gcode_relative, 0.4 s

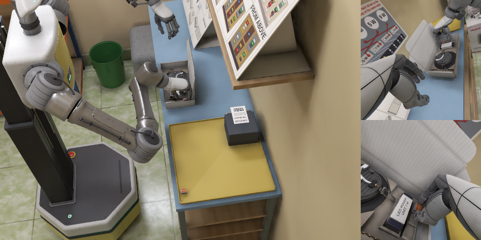R 575 -24 827, 17 -4 -98, 98 -6 18, 11, tips 15 31 134, 17 68 136, 7 48 67, -11 47 60. L 542 306 934, 5 -7 -100, -63 77 -9, 40, tips 14 -23 134, 25 -79 136, 6 -79 136, -11 -79 132. Base. Camera 455 -1254 2170, 5 64 -77, 99 -15 -6

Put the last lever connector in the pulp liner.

T1 G91 G1 X-21.2 Y-30.2 Z49.8 A0.2 B1.0 C0.0 S14.8
T1 M100 (thumb) -0.5 -2.1 0.1
T1 M100 (index) 0.0 2.8 0.0
T1 M100 (middle) 0.1 -1.0 4.3
T1 M100 (ring) 0.0 -3.2 6.7
